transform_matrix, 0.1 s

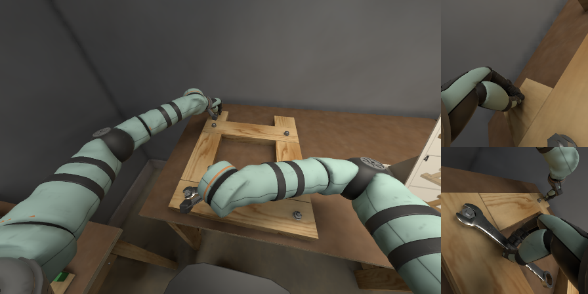R 370 87 55, 1 0 -100, 94 34 1, 13, tips 13 28 104, 17 53 106, 5 54 106. L 754 158 48, 32 -5 -95, -89 33 -32, 0, tips 11 -41 103, 18 -43 105, 3 -43 105. Base. Camera 166 18 461, 66 15 -73, 19 -98 -3
right matrix: -0.343 0.939 0.009 0.370 0.939 0.343 0.003 0.087 0.000 0.010 -1.000 0.055; gripper: 0.013; thumb: 0.013 0.028 0.104; index: 0.017 0.053 0.106; middle: 0.005 0.054 0.106
left matrix: -0.328 -0.889 0.319 0.754 -0.943 0.330 -0.049 0.158 -0.062 -0.317 -0.946 0.048; gripper: 0.000; thumb: 0.011 -0.041 0.103; index: 0.018 -0.043 0.105; middle: 0.003 -0.043 0.105
base: 0.000 0.000 0.000

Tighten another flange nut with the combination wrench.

right matrix: -0.367 0.930 0.008 0.373 0.930 0.367 0.003 0.087 0.000 0.008 -1.000 0.055; gripper: 0.001; thumb: 0.015 0.040 0.100; index: 0.017 0.042 0.102; middle: 0.004 0.048 0.104
left matrix: -0.328 -0.893 0.309 0.756 -0.943 0.331 -0.042 0.159 -0.065 -0.305 -0.950 0.034; thumb: 0.014 -0.049 0.099; index: 0.017 -0.034 0.102; middle: 0.004 -0.039 0.103
